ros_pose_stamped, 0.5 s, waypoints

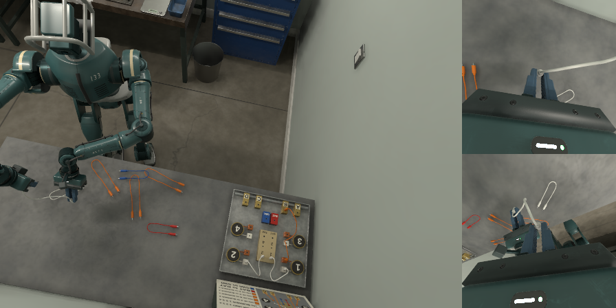R 554 -162 1114, -15 9 -98, -53 -85 0, 11. L 580 -73 957, 56 -17 -81, -28 -96 0, 11. Base. Camera 967 406 2203, -39 17 -91, 13 98 12
right_pose: {position: {x: 0.5539, y: -0.1623, z: 1.1142}, orientation: {x: -0.958, y: 0.273, z: 0.084, w: 0.024}}
right_gripper: {position: 0.0108}
left_pose: {position: {x: 0.5805, y: -0.0732, z: 0.9570}, orientation: {x: 0.941, y: -0.134, z: 0.306, w: 0.045}}
left_gripper: {position: 0.0109}
base: {forward: 0.0000, left: 0.0000, turn_left: 0.000}

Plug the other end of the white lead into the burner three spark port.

right_pose: {position: {x: 0.5781, y: -0.1500, z: 1.0819}, orientation: {x: -0.996, y: 0.035, z: -0.082, w: -0.004}}
right_gripper: {position: 0.0000}
left_pose: {position: {x: 0.5970, y: -0.0189, z: 0.9668}, orientation: {x: 0.948, y: -0.094, z: 0.304, w: 0.029}}
left_gripper: {position: 0.0003}
base: {forward: 0.0000, left: 0.0001, turn_left: 0.000}
